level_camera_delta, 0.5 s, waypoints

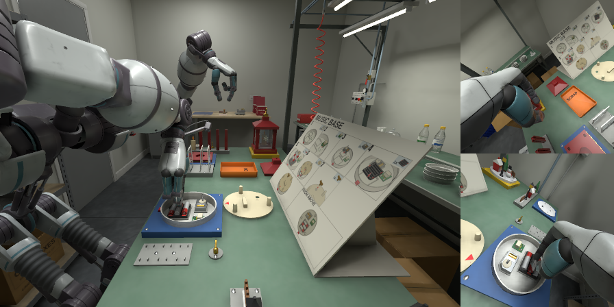R -140 300 503, 0 100 -3, 2 -3 -100, 0, tips 22 47 151, 25 67 153, 8 53 89. L -24 48 951, 1 100 0, -98 1 17, 9, tips 21 -37 153, 24 -79 155, 8 -54 93. Camera 346, 0 31 95, 100 -1 0

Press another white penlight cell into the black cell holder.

R503520500500500499506t499493502i498508502m500501503 L500501499500500501499t500500500i499499500m500500499
